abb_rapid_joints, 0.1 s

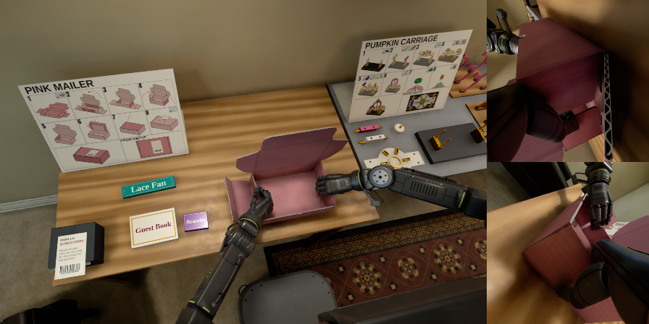R joints 33 44 -73 87 99 -29 -85, 432 -102 19, 26 14 -96, -1 99 14, 5, tips 12 31 103, 17 48 104, 4 49 104, -10 50 102, -23 55 92. L joints -1 36 -42 98 7 -6 -54, 454 127 47, 89 2 -45, -2 100 0, 0, tips 13 -35 103, 15 -45 105, 2 -45 105, -9 -35 95, -23 -41 92. Torso joints 809. Base. Camera 176 286 925, 41 -14 -90, -20 -98 6
T_ROB_R: MoveAbsJ [33.4,44.4,-73.4,87.0,98.8,-28.8,-84.9], vmax, fine, tool0;
T_ROB_R: g_MoveTo 5.0;
T_ROB_R: Set_thumb [12.5,31.0,103.2];
T_ROB_R: Set_index [17.1,48.3,103.6];
T_ROB_R: Set_middle [3.6,48.9,104.0];
T_ROB_R: Set_ring [-10.2,49.9,101.9];
T_ROB_R: Set_little [-22.8,54.9,91.6];
T_ROB_L: MoveAbsJ [-0.9,35.6,-42.4,98.1,6.5,-5.6,-53.7], vmax, fine, tool0;
T_ROB_L: g_MoveTo 0.0;
T_ROB_L: Set_thumb [13.5,-34.8,103.5];
T_ROB_L: Set_index [14.8,-44.8,105.2];
T_ROB_L: Set_middle [2.5,-44.8,104.5];
T_ROB_L: Set_ring [-8.9,-34.6,95.1];
T_ROB_L: Set_little [-23.4,-41.2,92.0];
Set_torso [808.7];
Set_base [0.0,0.0,0.0];

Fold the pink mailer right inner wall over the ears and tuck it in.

T_ROB_R: MoveAbsJ [32.3,42.7,-72.4,83.9,100.5,-29.2,-88.3], vmax, fine, tool0;
T_ROB_R: g_MoveTo 0.0;
T_ROB_R: Set_thumb [13.5,45.0,98.2];
T_ROB_R: Set_index [17.1,46.3,102.6];
T_ROB_R: Set_middle [3.7,46.5,102.9];
T_ROB_R: Set_ring [-9.8,47.8,100.8];
T_ROB_R: Set_little [-22.8,55.2,91.6];
T_ROB_L: MoveAbsJ [-0.1,35.2,-42.9,96.3,6.7,-4.9,-53.6], vmax, fine, tool0;
T_ROB_L: Set_thumb [16.2,-58.7,90.9];
T_ROB_L: Set_index [16.2,-29.2,97.9];
T_ROB_L: Set_middle [3.6,-37.9,101.3];
T_ROB_L: Set_ring [-9.9,-43.0,101.1];
T_ROB_L: Set_little [-23.2,-41.6,92.0];
Set_torso [807.9];
Set_base [-0.1,0.0,0.0];
